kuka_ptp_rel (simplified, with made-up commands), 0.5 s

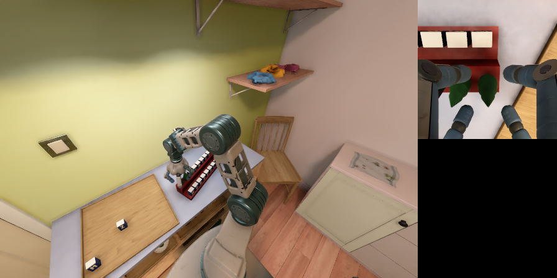R joints 71 -84 22 109 -1 49 -48, 475 -70 918, 0 1 -100, 47 88 1, 65, tips 0 -42 157, 42 0 157, 0 42 157, -42 0 158. Torso joints 596. Base. Camera 7 108 1581, 61 -50 -62, -64 -77 0

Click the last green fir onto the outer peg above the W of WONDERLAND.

PTP_REL {A1 -4.43, A2 -1.69, A3 -8.10, A4 -1.93, A5 -0.20, A6 9.97, A7 6.40}
GRIP(64.5)
